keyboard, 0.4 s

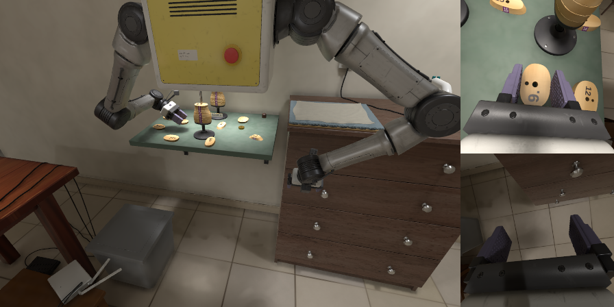R 265 559 687, 14 82 56, 97 0 -24, 94. L -270 456 1132, 78 59 -19, -24 1 -97, 46. Base. Camera 1340, -1 51 86, 100 3 0

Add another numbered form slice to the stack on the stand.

L> d8 r93 s6 x6
